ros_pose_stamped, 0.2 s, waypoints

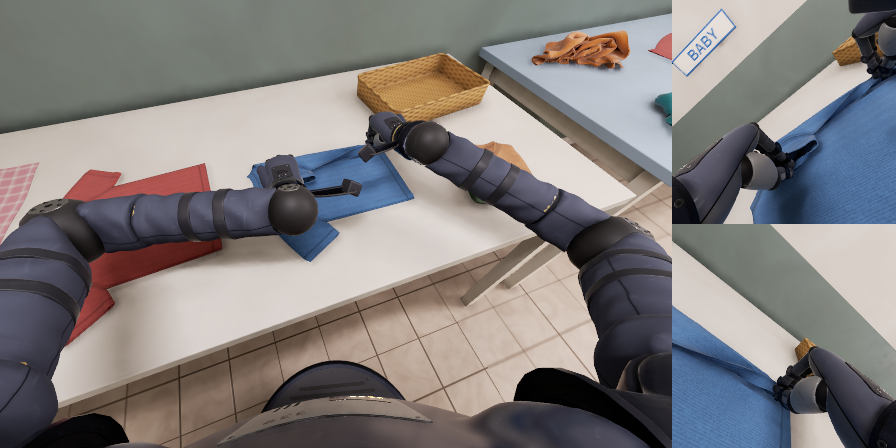R 659 -144 24, 40 9 -91, 89 21 41, 0, tips 15 42 125, 22 49 125, 6 51 127, -13 47 121, -27 49 110. L 538 59 24, 40 9 -91, -89 -21 -41, 0, tips 13 -41 125, 21 -50 125, 4 -51 126, -12 -47 122, -28 -49 109. Base. Head -5 55. Camera 122 -6 463, 57 -5 -82, -9 -100 0
right_pose: {position: {x: 0.6586, y: -0.1436, z: 0.0243}, orientation: {x: 0.607, y: 0.766, z: 0.163, w: 0.132}}
right_gripper: {position: 0.0000}
right_thumb: {thumb_x: 0.0145, thumb_y: 0.0421, thumb_z: 0.1248}
right_index: {index_x: 0.0222, index_y: 0.0490, index_z: 0.1252}
right_middle: {middle_x: 0.0061, middle_y: 0.0505, middle_z: 0.1270}
right_ring: {ring_x: -0.0126, ring_y: 0.0466, ring_z: 0.1212}
right_little: {little_x: -0.0273, little_y: 0.0490, little_z: 0.1096}
left_pose: {position: {x: 0.5376, y: 0.0594, z: 0.0244}, orientation: {x: -0.766, y: 0.608, z: -0.131, w: 0.162}}
left_gripper: {position: 0.0000}
left_thumb: {thumb_x: 0.0130, thumb_y: -0.0410, thumb_z: 0.1250}
left_index: {index_x: 0.0214, index_y: -0.0496, index_z: 0.1254}
left_middle: {middle_x: 0.0043, middle_y: -0.0514, middle_z: 0.1258}
left_ring: {ring_x: -0.0124, ring_y: -0.0468, ring_z: 0.1219}
left_little: {little_x: -0.0275, little_y: -0.0489, little_z: 0.1094}
base: {forward: 0.0000, left: 0.0000, turn_left: 0.000}
head: {pan: -0.086, tilt: 0.959}

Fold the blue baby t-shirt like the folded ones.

right_pose: {position: {x: 0.6562, y: -0.1445, z: 0.0239}, orientation: {x: 0.610, y: 0.769, z: 0.150, w: 0.120}}
right_thumb: {thumb_x: 0.0176, thumb_y: 0.0661, thumb_z: 0.1138}
right_index: {index_x: 0.0202, index_y: 0.0380, index_z: 0.1202}
right_middle: {middle_x: 0.0051, middle_y: 0.0435, middle_z: 0.1220}
right_ring: {ring_x: -0.0126, ring_y: 0.0516, ring_z: 0.1222}
right_little: {little_x: -0.0283, little_y: 0.0530, little_z: 0.1096}
left_pose: {position: {x: 0.5351, y: 0.0585, z: 0.0250}, orientation: {x: -0.769, y: 0.610, z: -0.119, w: 0.149}}
left_thumb: {thumb_x: 0.0180, thumb_y: -0.0660, thumb_z: 0.1130}
left_index: {index_x: 0.0194, index_y: -0.0376, index_z: 0.1194}
left_middle: {middle_x: 0.0043, middle_y: -0.0464, middle_z: 0.1218}
left_ring: {ring_x: -0.0124, ring_y: -0.0518, ring_z: 0.1219}
left_little: {little_x: -0.0285, little_y: -0.0529, little_z: 0.1094}
base: {forward: 0.0000, left: 0.0000, turn_left: -0.001}
head: {pan: -0.088, tilt: 0.959}
